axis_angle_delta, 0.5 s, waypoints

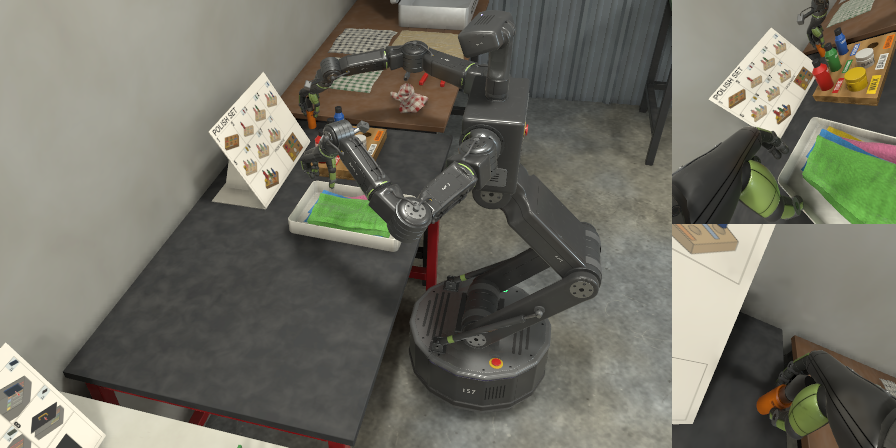R 701 -283 66, -1 0 -100, 91 -42 -1, 23, tips 15 25 124, 24 63 126, 6 62 125, -10 41 57, -22 41 52. L 468 283 178, 1 0 -100, -83 55 -1, 61, tips 15 -9 124, 24 -85 125, 7 -85 125, -10 -40 66, -22 -39 59. Base. Camera -62 1726 1206, 26 -75 -61, -96 -28 -6

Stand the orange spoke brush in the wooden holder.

right position: -2.9 -1.0 4.9; gripper: 0.8; thumb: 0.1 1.2 -0.3; index: -0.1 -0.6 -0.2; middle: -0.1 -0.5 -0.2; ring: 0.0 0.3 -0.2; little: 0.0 0.1 0.0
left position: 0.0 0.0 0.0; gripper: 6.1; thumb: 0.0 0.0 0.0; index: 0.0 0.0 0.0; middle: 0.0 0.0 0.0; ring: 0.0 0.0 0.0; little: 0.0 0.0 0.0
base: 0.0 0.0 0.0
